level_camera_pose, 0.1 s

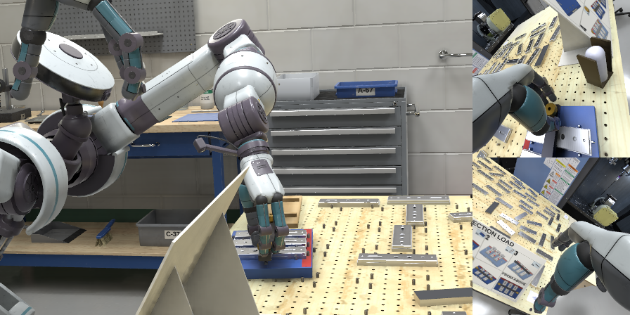R -193 78 904, 0 100 0, 98 0 -22, 119, tips 21 -14 152, 30 130 154, 6 130 155. L 26 451 1441, 0 100 1, -39 -1 92, 36, tips 21 -30 153, 33 -86 155, 9 -86 154. Camera 521, -1 19 98, 100 6 0
R452519476500600500598500478119t500500500i500500500m500500500 L507613610500600501461499592036t500500500i500500500m500500500

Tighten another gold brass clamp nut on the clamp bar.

L507613610500600500436500576036t500501500
